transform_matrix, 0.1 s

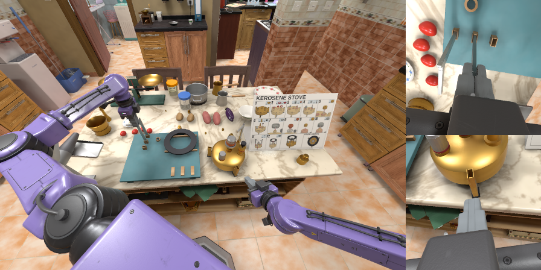R 441 11 103, 53 63 -57, 77 -64 0, 0. L 391 591 191, 0 0 -100, -82 -57 0, 5. Base. Head 31 49. Camera 117 41 702, 56 34 -75, 51 -86 0
right matrix: 0.370 0.766 0.526 0.441 0.439 -0.643 0.628 0.011 0.819 -0.001 -0.574 0.103; gripper: 0.000
left matrix: 0.566 -0.824 0.001 0.391 -0.824 -0.566 -0.001 0.591 0.002 0.000 -1.000 0.191; gripper: 0.005
base: 0.000 0.000 0.000
head: 0.541 0.855

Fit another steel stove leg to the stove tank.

right matrix: 0.369 0.766 0.526 0.441 0.439 -0.643 0.628 0.011 0.819 -0.001 -0.573 0.104
left matrix: 0.541 -0.841 0.001 0.390 -0.841 -0.541 -0.001 0.581 0.002 0.000 -1.000 0.235; gripper: 0.000
head: 0.539 0.855
